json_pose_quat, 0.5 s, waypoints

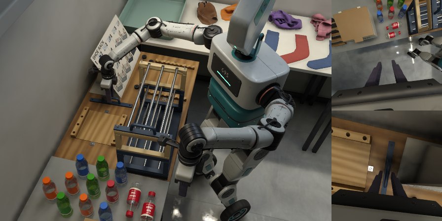R 507 -471 764, 0 0 -100, -60 -80 0, 32. L 557 378 1185, 0 0 -100, -70 -72 0, 38. Base. Camera 905 822 2174, -34 -57 -75, -89 46 4
{"right": {"position": [0.507, -0.471, 0.764], "rotation": [0.001, -0.949, 0.316, -0.001], "gripper": 0.032}, "left": {"position": [0.557, 0.378, 1.185], "rotation": [0.001, -0.927, 0.375, 0.002], "gripper": 0.038}, "base": [0.000, 0.000, 0.000]}

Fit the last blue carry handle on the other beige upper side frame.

{"right": {"position": [0.507, -0.472, 0.764], "rotation": [0.001, -0.949, 0.317, -0.002], "gripper": 0.000}}
